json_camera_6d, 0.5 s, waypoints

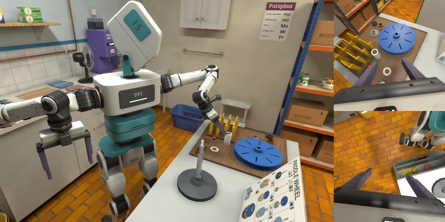R -350 205 717, -3 90 44, 80 -24 54, 128. L 317 104 1151, 57 69 46, 18 44 -88, 88. Base. Camera 768, 3 -90 -44
{"right": {"position": [-0.350, 0.205, 0.717], "rotation": [-0.594, -0.367, 0.716, 0.804, -0.237, 0.545], "gripper": 0.128}, "left": {"position": [0.317, 0.104, 1.151], "rotation": [0.804, -0.582, -0.122, 0.182, 0.436, -0.882], "gripper": 0.088}, "base": [0.000, 0.000, 0.000]}

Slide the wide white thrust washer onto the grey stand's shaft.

{"right": {"position": [-0.350, 0.205, 0.717], "rotation": [-0.594, -0.367, 0.716, 0.804, -0.238, 0.545], "gripper": 0.128}, "left": {"position": [0.289, 0.157, 1.196], "rotation": [0.769, -0.638, -0.037, 0.310, 0.423, -0.852], "gripper": 0.072}, "base": [0.000, 0.000, 0.000]}
